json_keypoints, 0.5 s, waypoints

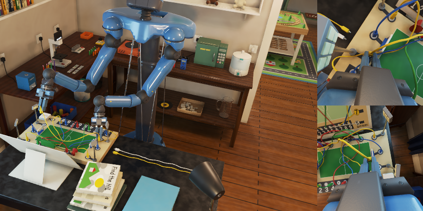R 615 -455 192, 53 0 -85, 1 -100 0, 12. L 586 -83 64, 49 20 -85, 39 -92 0, 12. Base. Camera 1932 622 1306, -81 -20 -55, -29 95 8
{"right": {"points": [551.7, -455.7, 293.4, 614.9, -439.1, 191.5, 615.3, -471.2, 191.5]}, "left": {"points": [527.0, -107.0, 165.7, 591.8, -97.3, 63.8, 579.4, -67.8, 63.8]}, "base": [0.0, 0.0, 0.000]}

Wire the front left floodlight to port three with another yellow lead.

{"right": {"points": [552.0, -455.8, 293.4, 615.3, -445.0, 191.5, 615.5, -465.3, 191.6]}, "left": {"points": [509.3, -105.4, 170.5, 572.0, -90.3, 68.8, 564.2, -71.9, 68.8]}, "base": [0.0, -0.1, 0.000]}
